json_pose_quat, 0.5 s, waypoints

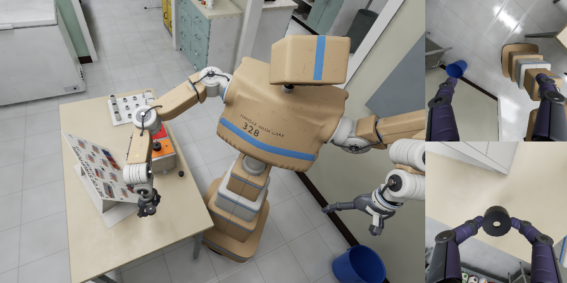R 443 -331 105, 1 0 -100, -98 19 -1, 38, tips 0 -27 146, 0 28 146. L 287 333 442, 0 0 -100, 0 -100 0, 126, tips 0 74 146, 0 -74 147. Base. Camera 719 -4 1093, -60 -20 -78, -43 90 10
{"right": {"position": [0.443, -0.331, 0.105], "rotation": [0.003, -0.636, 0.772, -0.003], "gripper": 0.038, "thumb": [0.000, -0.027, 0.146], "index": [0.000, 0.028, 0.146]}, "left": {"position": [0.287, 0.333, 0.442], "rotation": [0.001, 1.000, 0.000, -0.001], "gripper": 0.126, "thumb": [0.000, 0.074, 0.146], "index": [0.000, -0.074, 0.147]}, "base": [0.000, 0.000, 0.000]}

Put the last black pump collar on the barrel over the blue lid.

{"right": {"position": [0.423, -0.397, 0.169], "rotation": [-0.002, -0.899, 0.438, 0.000], "gripper": 0.023, "thumb": [0.000, -0.005, 0.138], "index": [0.000, -0.004, 0.134]}, "left": {"position": [0.287, 0.333, 0.443], "rotation": [0.000, 1.000, 0.001, -0.001], "thumb": [0.000, 0.075, 0.146]}}
